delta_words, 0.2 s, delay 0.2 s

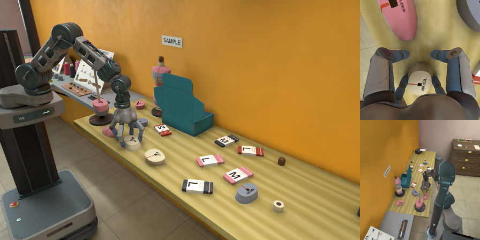R -253 614 1072, 1 100 0, 98 -1 -19, 86, tips 0 -47 158, 47 0 158, 0 58 159, -57 0 159. Base. Camera 634, 0 44 90, 100 1 0

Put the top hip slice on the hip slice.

R up 18 tipaway 0 close 14t500500500i500500500m500466492r541500488 B500500500
